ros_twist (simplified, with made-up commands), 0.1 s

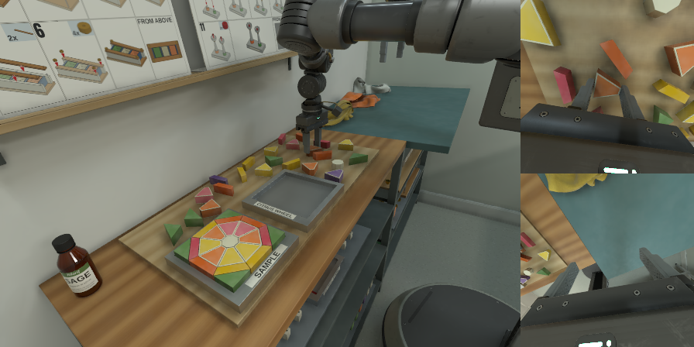R 545 -253 274, 0 0 -100, 0 -100 0, 110. L 571 167 40, 0 0 -100, -3 100 0, 44. Base. Camera -9 827 420, 71 -52 -47, -63 -77 -10

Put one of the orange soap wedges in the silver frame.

right_twist: {linear: {x: 0.000, y: 0.000, z: 0.000}, angular: {x: 0.00, y: 0.00, z: 0.00}}
right_gripper: {position: 0.110}
left_twist: {linear: {x: 0.002, y: 0.002, z: 0.056}, angular: {x: 0.00, y: 0.00, z: 0.00}}
left_gripper: {position: 0.041}
cmd_vel: {linear: {x: 0.000, y: 0.000}, angular: {z: 0.00}}
